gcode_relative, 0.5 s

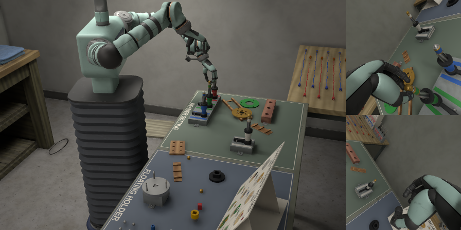R 457 -334 1391, 0 0 -100, 100 0 0, 14, tips 14 21 91, 14 58 92, 5 36 62. L 504 110 1079, -1 1 -100, -84 54 2, 13, tips 12 -27 104, 21 -56 106, 5 -50 103. Base. Camera 509 -1816 1952, -9 87 -49, 100 9 -3

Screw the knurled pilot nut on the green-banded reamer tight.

T1 G91 G1 X-0.2 Y0.6 Z0.2 A0.0 B0.0 C0.0 S14.5
T2 G91 G1 X0.2 Y0.7 Z0.0 A0.0 B-0.3 C59.0 S9.5
T2 M100 (thumb) 1.0 -1.8 1.0
T2 M100 (index) -1.1 5.8 0.0
T2 M100 (middle) 0.0 1.7 1.2
